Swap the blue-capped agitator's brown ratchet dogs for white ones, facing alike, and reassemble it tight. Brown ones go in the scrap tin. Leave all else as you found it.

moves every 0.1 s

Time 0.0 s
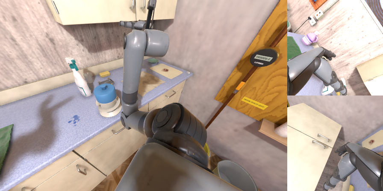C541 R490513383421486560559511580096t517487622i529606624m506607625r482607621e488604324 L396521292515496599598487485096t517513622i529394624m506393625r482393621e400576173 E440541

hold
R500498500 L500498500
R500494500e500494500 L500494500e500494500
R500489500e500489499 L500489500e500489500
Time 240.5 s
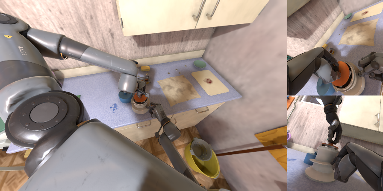C554 R511649332440555559492424564000t524544581i524550625m506544575r487540567e566625207 L500625343500600501466501406018t517473623i525440624m506436624r486457556e414532321 E530554

Lt503482495i499508497m500510496
L500499501499499500500t501495499i500502499m500503499
L500499501499498500500t500501500i500499500m500499500
L500499501500497501500t500501500i500499500m500499500
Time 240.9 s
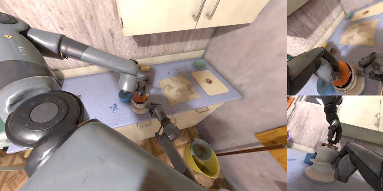C554 R511649332440555559492424564000t524544581i524550625m506544575r487540567e566625207 L500624343500600500468500405022t517475624i525438624m506435625r486457556e414532321 E530554

L501500501500493501500t500501500i500499500m500498500e507498506
L501500501500486500500t500502500i500498500m500498500
L500500503500470500500t500505500i501491500m500494500r500501502
L499501503500456501500t500508500i501487500m500490500r500502506
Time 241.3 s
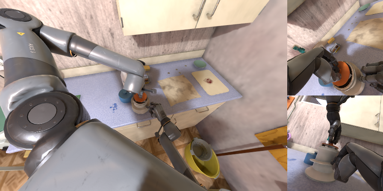C554 R511649332441555559492424564000t524544581i524550625m506544575r487540567e567625207 L500624344501600500492500400027t517477624i525435625m506432625r486457556e420532326 E530554

L499502503500449501500t500506500m500492500r500502507e547509530
L500501503500448501500r500502507
L499501503500448501500r500501505
L498501502500447501500i500499500
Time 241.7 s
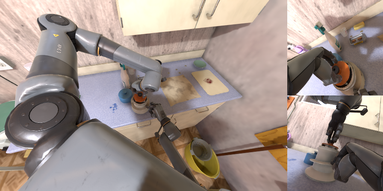C554 R511649332440555559492424564000t524544581i524550625m506544575r487540567e566625207 L500624344500600500571500429042t517483624i526425624m506424625r487460565e437537336 E530554

L498501502500448501500r500500502
L498501502499448501500
L498501501499448501500e511513504
L498501501500451501500e509502502
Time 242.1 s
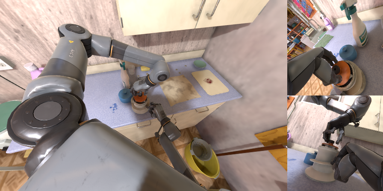C554 R511649332441555559492424564000t524544581i524550625m506544575r487540567e566625207 L499624344499600499600501500042t516483624i526424624m506424625r487460566e445544339 E530554

L499501501500470500500
L500500501500490500500
hold
hold
hold
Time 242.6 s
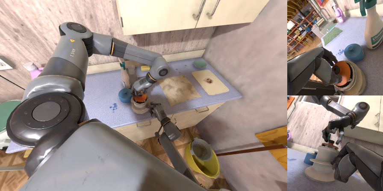C554 R511648332440555559492424564000t524544581i524550625m506544575r487540567e567625207 L499623344499600500598501518042t517483624i526424624m506424625r487460566e446543339 E530554

Ri500494497
L500501502
L500502502
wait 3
Lt500495500i500504500m500505500
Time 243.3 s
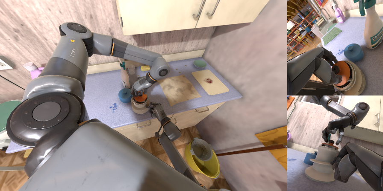C554 R511648332440555559492424564000t524544581i524550625m506544575r487540567e567625207 L499624345499600500598501517042t517483624i526424624m506424625r487460566e446543339 E530554

hold
Lt500495500i500505500m500505500
Lt500496500i500504500m500505500
Lt500496500i500504500m500505500
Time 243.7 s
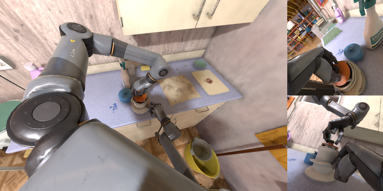C554 R511648332440555559492424564000t524544581i524550625m506544575r487540567e567625207 L499624345499600500598501517032t517478624i526429624m506430625r487460566e446543339 E530554

Lt500496500i500504500m500505500
Lt500496500i500504500m500505500
Lt500495500i500504500m500500499
Lt500501500i500504500m500500499
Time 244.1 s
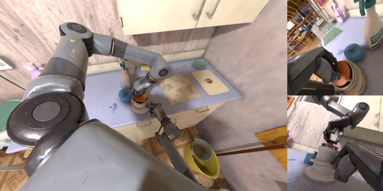C554 R511648332440555559492424564000t524544581i524550625m506544575r487540567e567625207 L499624345499600500598501517025t517475624i525434625m506433625r487460566e446543340 E530554

Li500504500
Li500505500
Lt501492498i500502499m500503499
Lt501484496i500505498m500506498r500500497
Lt501485497
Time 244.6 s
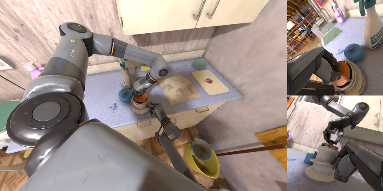C554 R511648332441555559492424564000t524544581i524550625m506544575r487540567e567625207 L499624345499600500598501517023t517474623i525437625m506433624r487460566e446543339 E530554

L501501501500506500500t501485497i500506498m500507498r500500497
L500500501500516499500t502483496i499508498m500508497r500500497
L500500500500524499500t502482495m500509497r500500497
L500501501500526499500r500500497
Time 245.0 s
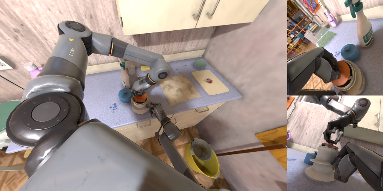C554 R511648332440555559492424564000t524544581i524550625m506544575r487540567e567625207 L499624344500600500600500496021t517472624i525437624m506433624r487460562e446542339 E530554

Ri499494497 L501501501500526500500r500500497
L501500501500527500500
L501500501500527500500r500499498
Ri499493497 L501501501500526500500t501480494i499509497m500509497r500499498
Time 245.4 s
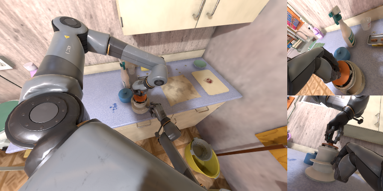C554 R511648332440555559492424564000t524544581i524550625m506544575r487540567e567625207 L499624344500600500590500457020t517472624i525437624m506433624r487460559e444539338 E530554

L501501501500526500500t501477492i499511496m500511496
L501500501500526500500t501479493i499509496m500510496r500499499e490489496
L501500501499526499500t501482495i499508498m500509497r500499499
L501500501499526499500t501483495i499507498m500508497
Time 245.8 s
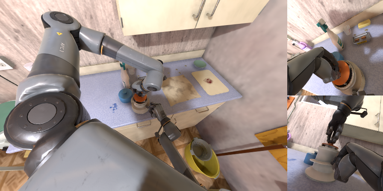C554 R511649332440555559492424564000t524544581i524550625m506544575r487540567e566625207 L500624344500600500567500426020t517472623i525437624m506433624r487458557e440535337 E530554

L501500501500526500500r500499499
L501500500500526500500
L501500500500526499500
L501500501500526499500
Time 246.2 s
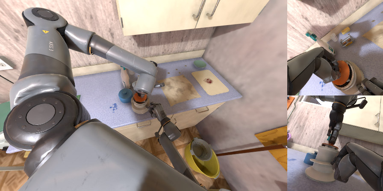C554 R511649332440555559492424564000t524544581i524550625m506544575r487540567e566625207 L500624344500600500533500405020t517472623i525437624m506433624r486457556e432533333 E530554

L500500501500520500500m500509497
L500500500500510500500
hold
hold
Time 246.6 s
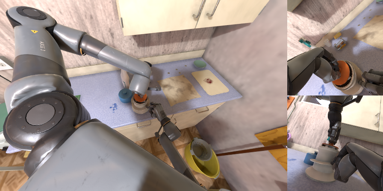C554 R511649332440555559492424564000t524544581i524550625m506544575r487540567e566625207 L500624344500600500514500401020t517472623i525437624m506433624r486457556e427532330 E530554

Lt501482494i499508497
Lt501483495
hold
hold
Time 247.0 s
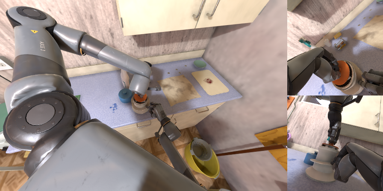C554 R511649332440555559492424564000t524544581i524550625m506544575r487540567e566625207 L500624344500600500515500401020t517472623i525437624m506433624r486457556e427532330 E530554

hold
hold
hold
hold
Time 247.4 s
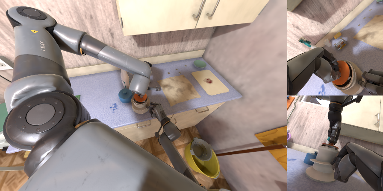C554 R511649332440555559492424564000t524544581i524550625m506544575r487540567e566625207 L500624344500600500515500401020t517472623i525437624m506433624r486457556e427532330 E530554

hold
hold
hold
hold
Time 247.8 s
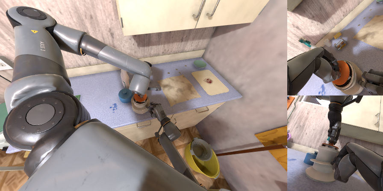C554 R511649332440555559492424564000t524544581i524550625m506544575r487540567e566625207 L500624344500600500515500401020t517472623i525437624m506433624r486457556e427532330 E530554

hold
hold
L501500501499510500500
L501500500499520500500
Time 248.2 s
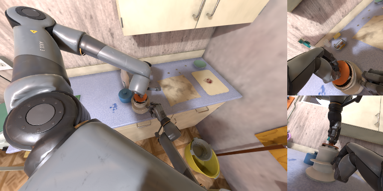C554 R511649332440555559492424564000t524544581i524550625m506544575r487540567e566625207 L500624344500600500509500400020t517472623i525437624m506433624r486457556e426531329 E530554

L500500500500523499500
L500500500500523499500
L500500499500523499500t499483495i500507498
L500500499500523499500
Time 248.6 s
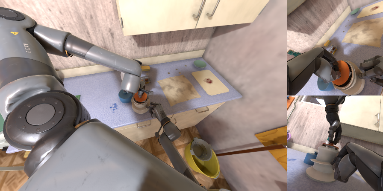C554 R511649332440555559492424564000t524544581i524550625m506544575r487540567e567625207 L500624344500600500474500403020t518471623i525437624m506433624r486457556e417530322 E530554

L500500499500524500500t499481494i499508498m500511496
L500500500500524500500t499479493i499510497m500512495
L500500500499523499500t500477492i499511497m500513495
L500500500499521499500
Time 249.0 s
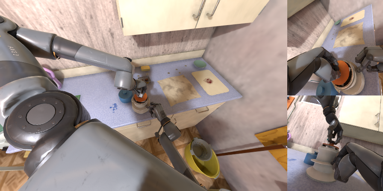C554 R511649332440555559492424564000t524544581i524550625m506544575r487540567e567625207 L500624343500600500446500416019t518470623i525437624m506433624r486457556e410530316 E530554

R500500501500500500500 L500500501500499500500t499478492
Li499512496
hold
Ri500496498
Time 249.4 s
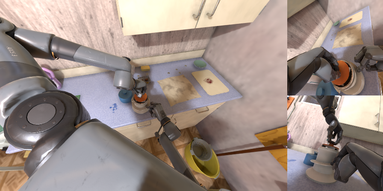C554 R511648332440555559493423564000t524543581i524547624m506544575r487540567e566625206 L500624343500600500443500417019t517470623i525438624m506433624r486457556e409530315 E530554

Ri500497498
Ri500497498
R501504500i500498498
R501506500
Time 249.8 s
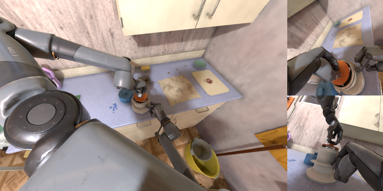C554 R511648332440555559493423564000t524543581i524547624m506544575r487540567e566625206 L500624343500600500444500417019t517470623i525438624m506433624r486457556e410530315 E530554

R501507500i500498499 L500500500500502500500
R501509500i500498499 L500500500500504500500
Ri500498499 L500500500500504500500
Ri500498499 L500500500500505500500
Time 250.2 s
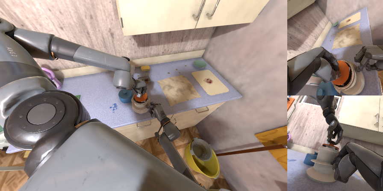C554 R511649332440554559493423563000t524543581i524549624m506544575r487540567e566625207 L500624343500600500441500419018t517470623i525438624m506433624r486457556e409530315 E530554

L500500500499505500500
L500500500499505500500
Ri500498499 L500500500500504500500t498478492
hold
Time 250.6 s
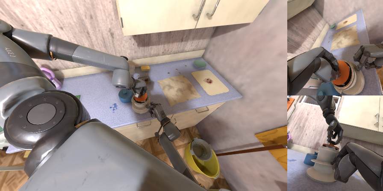C554 R511649332440554559493423563000t524544581i524550624m506544575r487540567e566625207 L500624343500600500435500424018t518470623i525437624m506433624r486457556e408530314 E530554

hold
hold
L500500500499503500500
L500500500499505500500
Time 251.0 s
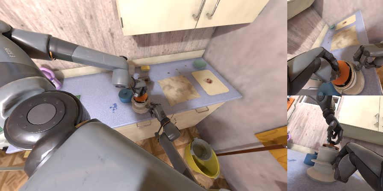C554 R511649332440554559493423563000t524544581i524550625m506544575r487540567e566625207 L500624343500600500434500425018t518470623i525437624m506433624r486457556e408530314 E530554

L500500500500505500500
L500500499500505500500
L500500500500504500500
L500500500
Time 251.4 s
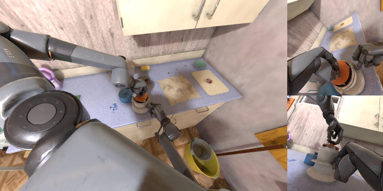C554 R511649332440554559493423563000t524544581i524550625m506544575r487540567e566625207 L500624343500600501430500429018t518470623i525437624m506433624r486457556e408530313 E530554

hold
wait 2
R501509501 Lt496478492i499511496m500513494
R501510501
R501511500
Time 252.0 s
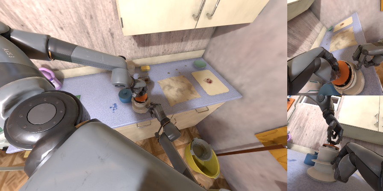C554 R511649332440554559493423563000t524544581i524550625m506544575r487540567e566625207 L500624344500600501430500429018t517470623i525437624m506433624r486457556e408530313 E530554

R501512501i500497498
Ri500496498
Ri500495498
hold
Ri500495498
Ri500494497
hold
Lt499475490i499513496m500516493
Ri499493497 Lt499471488i499514495m500518492
Li499515495
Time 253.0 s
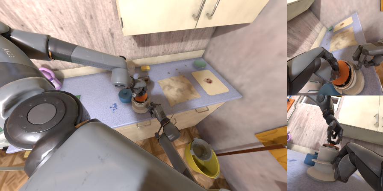C554 R511649332439553559493423563000t524544580i524551625m506544575r487540567e566625207 L500624344500600501430500429018t517469623i525437624m506433624r486457556e408530313 E530554

L501500500499503500500
Ri499493497 L500500500499505500500
Ri499492497 L500500500500507500500
L500500499500507500500
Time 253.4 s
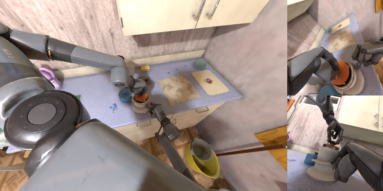C554 R511649332439553559493423563000t524544580i524551625m506544575r487540567e566625207 L500624344500600501426500433018t516469623i525437624m506433624r486457556e407530313 E530554

Ri499492496
Ri499492496
hold
Ri499492496
Ri499491496 L500501501500500500500
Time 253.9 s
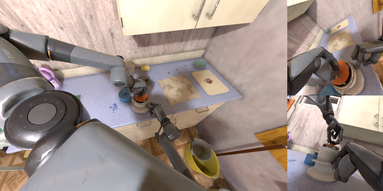C554 R511649332439553559493422563000t524544580i524551625m506544575r487540567e566625207 L500624344500600501424500435018t516469623i525437624m506433624r486457556e407530313 E530554

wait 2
R501512501i499491496
Ri499491496 Lt499475490i499513495m500516493
Ri499491496 L500500500t499489497i500505499m500507498
Ri499490496 L500500499t500501500i500499500m500499500
L500500499499500500500t500501500i500499500
